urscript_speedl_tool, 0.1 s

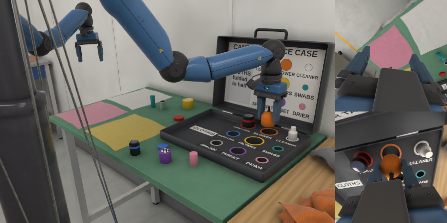R 324 409 965, 0 100 0, 66 0 -75, 47. L -389 267 1460, 0 100 0, 100 0 -9, 94. Base. Camera 498, -2 36 93, 100 6 0

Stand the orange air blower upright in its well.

speedl(in_tool([0.013, 0.002, 0.036, 0.00, 0.00, 0.00]), a=5) # right
rq_move(156) # right
speedl(in_tool([0.000, 0.000, 0.000, 0.00, 0.00, 0.00]), a=5) # left
rq_move(0) # left
set_base([0.000, 0.000, 0.00])
